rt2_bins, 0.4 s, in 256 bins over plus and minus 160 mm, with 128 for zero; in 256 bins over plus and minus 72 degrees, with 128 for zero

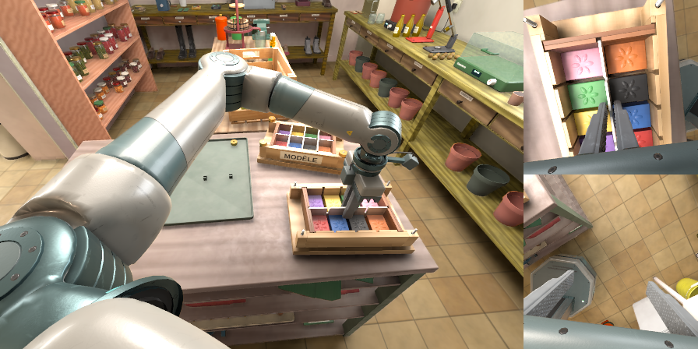R 432 -380 1031, 0 0 -100, 0 -100 0, 128. L 572 67 899, 0 0 -100, -82 -57 0, 13. Base. Head 34 45. Camera 123 44 1424, 58 40 -71, 56 -83 0

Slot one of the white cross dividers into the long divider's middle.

0 128 128 128 128 128 128 0 123 143 163 128 128 133 229 128 128 128 128 128
